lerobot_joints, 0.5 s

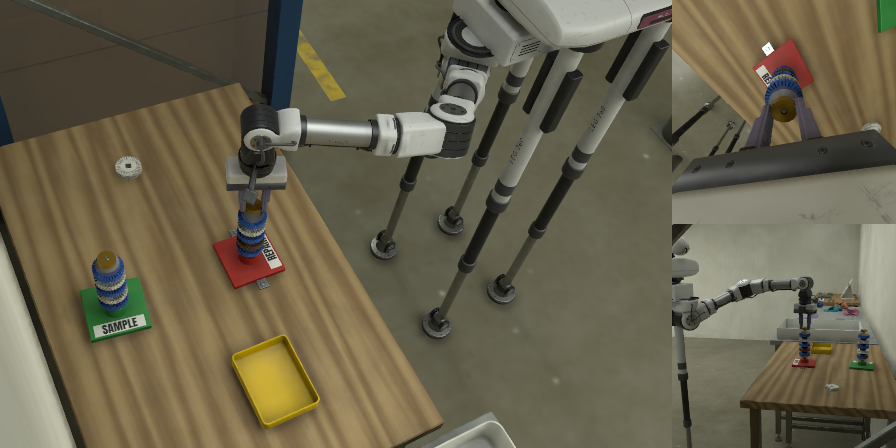R joints -49 113 93 72 68 94 -91, 826 118 201, 0 0 -100, 93 -37 0, 31. Torso joints 568. Camera 1291 928 1457, -38 -45 -81, -86 49 14
{"j1.pos": -49.3, "j2.pos": 112.7, "j3.pos": 93.0, "j4.pos": 72.3, "j5.pos": 67.6, "j6.pos": 94.1, "j7.pos": -91.4, "grip.pos": 28, "t1.pos": 567.8}

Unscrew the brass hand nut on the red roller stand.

{"j1.pos": -49.1, "j2.pos": 114.6, "j3.pos": 96.0, "j4.pos": 72.3, "j5.pos": 64.7, "j6.pos": 92.2, "j7.pos": -157.1, "grip.pos": 42, "t1.pos": 567.6}
